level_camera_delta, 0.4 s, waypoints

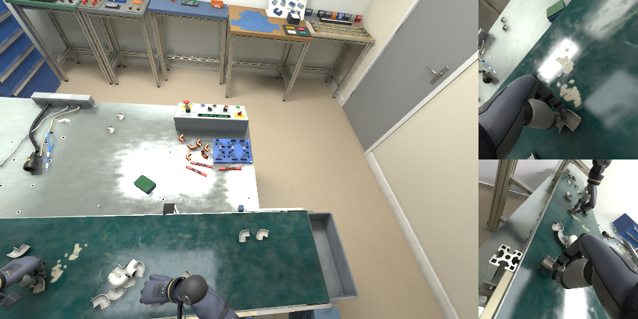R -179 840 -13, -18 98 -4, -98 -18 4, 0, tips 15 40 124, 16 54 126, 7 44 74, -10 40 66, -21 39 59. L -565 857 40, -3 97 -22, -13 -22 -97, 0, tips 15 -39 125, 16 -53 126, 6 -44 74, -10 -40 66, -21 -39 59. Base. Camera 1011, 11 83 55, 99 -13 0

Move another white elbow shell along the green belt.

R593492571483560472501t501505498i501495498m500500495r500500496l500500497 L565462522501505500500t500495498i501506498m500500496r500500496l500500497 B500500500
